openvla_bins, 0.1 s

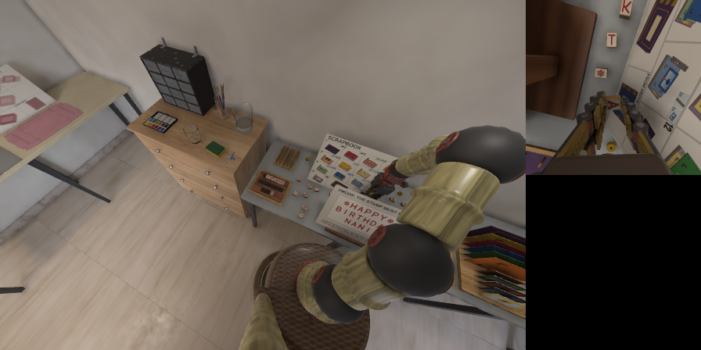R 562 116 938, 2 51 86, 13 -85 51, 25. Base. Camera 960, 0 -50 -86

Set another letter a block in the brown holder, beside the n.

108 121 133 127 131 132 39 128 128 128
